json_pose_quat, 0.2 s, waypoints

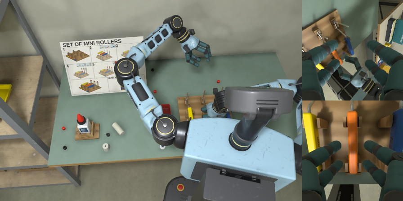R 315 59 960, 25 8 -97, 29 -96 -1, 34, tips 19 -25 131, 19 25 131, -19 25 131, -19 -25 131. L 512 148 1111, -14 -70 -70, -1 -70 71, 44, tips 19 30 131, 19 -30 131, -19 -30 131, -19 30 131. Base. Camera -311 178 1992, 52 14 -84, 23 -97 -2
{"right": {"position": [0.315, 0.059, 0.960], "rotation": [0.023, -0.981, -0.144, -0.128], "gripper": 0.034, "thumb": [0.019, -0.025, 0.131], "index": [0.019, 0.025, 0.131], "middle": [-0.019, 0.025, 0.131], "ring": [-0.019, -0.025, 0.131]}, "left": {"position": [0.512, 0.148, 1.111], "rotation": [0.385, 0.920, -0.030, -0.063], "gripper": 0.044, "thumb": [0.019, 0.030, 0.131], "index": [0.019, -0.030, 0.131], "middle": [-0.019, -0.030, 0.131], "ring": [-0.019, 0.030, 0.131]}, "base": [0.000, 0.000, 0.000]}

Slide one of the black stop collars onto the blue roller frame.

{"right": {"position": [0.316, 0.059, 0.977], "rotation": [0.022, -0.981, -0.145, -0.128], "middle": [-0.019, 0.026, 0.131]}, "left": {"thumb": [0.019, 0.030, 0.132]}}
